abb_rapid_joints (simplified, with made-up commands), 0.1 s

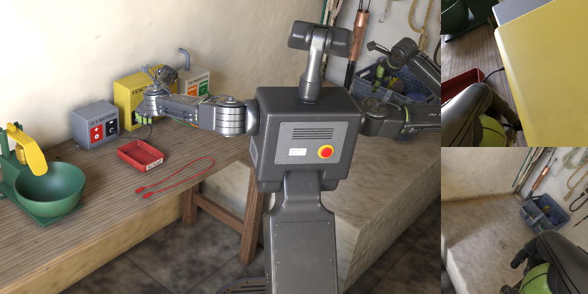R joints 108 96 -72 133 87 -89 58, 341 -361 322, 5 16 -99, 95 -31 0, 15, tips 15 26 124, 15 69 125, 6 43 74, -10 40 66, -21 39 60. L joints 72 42 -79 57 55 -100 154, 554 458 50, 28 5 -96, 70 -70 16, 0, tips 6 -46 120, 17 -53 125, 6 -45 65, -10 -42 59, -22 -40 53. Torso joints 394. Base. Camera -1332 508 1181, 82 -16 -55, -14 -99 8
T_ROB_R: MoveAbsJ [107.6,95.9,-71.7,133.3,87.4,-89.0,58.1], v10, fine, tool0;
T_ROB_R: g_MoveTo 14.6;
T_ROB_R: Set_thumb [15.0,26.1,124.4];
T_ROB_R: Set_index [15.2,68.6,125.2];
T_ROB_R: Set_middle [5.8,42.9,73.7];
T_ROB_R: Set_ring [-9.9,40.0,66.0];
T_ROB_R: Set_little [-21.5,38.8,59.7];
T_ROB_L: MoveAbsJ [71.7,42.0,-78.7,56.8,55.3,-100.2,154.4], v10, fine, tool0;
T_ROB_L: g_MoveTo 0.0;
T_ROB_L: Set_thumb [5.7,-46.4,119.8];
T_ROB_L: Set_index [17.3,-53.3,125.2];
T_ROB_L: Set_middle [6.3,-44.7,65.1];
T_ROB_L: Set_ring [-9.9,-42.4,58.7];
T_ROB_L: Set_little [-21.7,-40.3,52.7];
Set_torso [393.5];
Set_base [0.0,0.0,0.0];

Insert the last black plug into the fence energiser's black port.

T_ROB_R: MoveAbsJ [107.6,96.1,-71.7,133.4,87.4,-89.0,57.9], v20, fine, tool0;
T_ROB_R: g_MoveTo 14.5;
T_ROB_R: Set_thumb [14.9,25.7,124.4];
T_ROB_R: Set_index [14.8,68.2,125.2];
T_ROB_R: Set_middle [5.7,43.1,74.1];
T_ROB_R: Set_ring [-9.9,40.1,66.3];
T_ROB_R: Set_little [-20.9,38.6,59.4];
T_ROB_L: MoveAbsJ [72.3,45.2,-78.1,64.4,55.8,-102.9,154.5], v400, fine, tool0;
T_ROB_L: g_MoveTo 16.8;
T_ROB_L: Set_thumb [15.7,-22.4,124.8];
T_ROB_L: Set_index [14.3,-70.3,125.2];
T_ROB_L: Set_middle [6.3,-41.7,71.1];
T_ROB_L: Set_ring [-10.0,-40.1,64.6];
T_ROB_L: Set_little [-20.8,-39.3,59.2];
Set_base [0.4,0.2,0.0];
